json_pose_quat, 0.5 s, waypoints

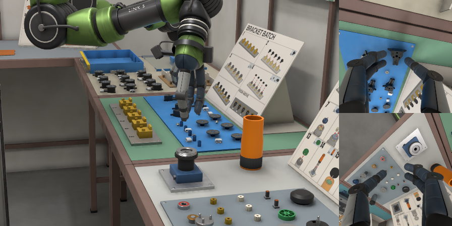R 333 -441 993, 0 0 -100, 55 84 0, 38, tips 0 -28 145, 12 27 147, -12 27 147. L 561 354 851, 0 0 -100, 100 9 0, 38, tips 0 28 145, 12 -27 146, -12 -27 146. Base. Camera 13 -1514 1311, 24 93 -28, 97 -25 2
{"right": {"position": [0.333, -0.441, 0.993], "rotation": [0.001, 0.286, 0.958, 0.000], "gripper": 0.038, "thumb": [0.000, -0.028, 0.145], "index": [0.012, 0.027, 0.147], "middle": [-0.012, 0.027, 0.147]}, "left": {"position": [0.561, 0.354, 0.851], "rotation": [0.001, 0.675, 0.738, 0.001], "gripper": 0.038, "thumb": [0.000, 0.028, 0.145], "index": [0.012, -0.027, 0.146], "middle": [-0.012, -0.027, 0.146]}, "base": [0.000, 0.000, 0.000]}

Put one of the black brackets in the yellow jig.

{"right": {"thumb": [0.000, -0.028, 0.146]}, "left": {"position": [0.562, 0.350, 0.830], "rotation": [-0.002, 0.675, 0.737, 0.003], "thumb": [0.000, 0.029, 0.145]}}
